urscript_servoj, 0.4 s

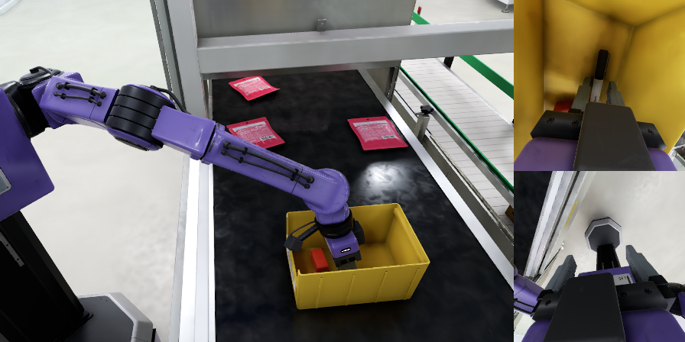R joints 142 18 81 93 100 118 -146, 359 5 384, 0 0 -100, 0 -100 0, 94. L joints 104 2 -39 54 74 -54 16, 685 444 28, 35 1 -94, 69 -68 25, 33. Torso joints 679. Camera 824 8 675, -49 58 -65, 77 63 -3
servoj([2.4793, 0.3110, 1.4168, 1.6237, 1.7414, 2.0624, -2.5475]) # right
rq_move(0) # right
servoj([1.8121, 0.0337, -0.6860, 0.9346, 1.2879, -0.9453, 0.2745]) # left
rq_move(166) # left
set_torso([0.679])

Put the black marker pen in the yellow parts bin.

servoj([2.4800, 0.3121, 1.4172, 1.6252, 1.7416, 2.0624, -2.5468]) # right
servoj([2.0082, -0.0215, -0.7047, 1.0867, 1.2569, -1.0290, 0.2858]) # left
